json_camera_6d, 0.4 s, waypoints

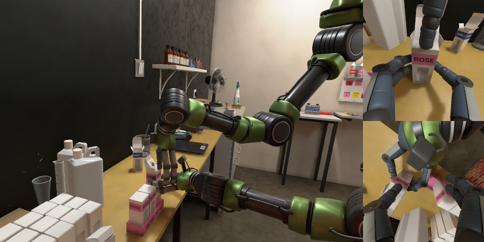R -56 164 683, -5 98 22, 36 22 -91, 89, tips 0 -54 146, 12 53 147, -12 53 147. L -87 210 749, -93 14 35, 32 -19 93, 36, tips 0 26 145, 12 -27 147, -12 -27 147. Base. Camera 422, 5 -98 -21
{"right": {"position": [-0.056, 0.164, 0.683], "rotation": [0.933, -0.034, 0.359, 0.357, 0.218, -0.908], "gripper": 0.089, "thumb": [0.000, -0.054, 0.146], "index": [0.012, 0.053, 0.147], "middle": [-0.012, 0.053, 0.147]}, "left": {"position": [-0.087, 0.210, 0.749], "rotation": [-0.195, -0.972, -0.130, 0.320, -0.188, 0.929], "gripper": 0.036, "thumb": [0.000, 0.026, 0.145], "index": [0.012, -0.027, 0.147], "middle": [-0.012, -0.027, 0.147]}, "base": [0.000, 0.000, 0.000]}

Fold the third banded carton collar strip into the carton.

{"right": {"position": [-0.066, 0.174, 0.688], "rotation": [0.933, -0.034, 0.357, 0.356, 0.218, -0.909], "gripper": 0.090, "thumb": [0.000, -0.054, 0.146], "index": [0.012, 0.053, 0.147], "middle": [-0.012, 0.053, 0.147]}, "left": {"position": [-0.087, 0.210, 0.749], "rotation": [-0.194, -0.972, -0.130, 0.320, -0.188, 0.929], "gripper": 0.021, "thumb": [0.000, 0.021, 0.144], "index": [0.012, -0.022, 0.146], "middle": [-0.012, -0.022, 0.146]}, "base": [0.000, 0.000, 0.000]}
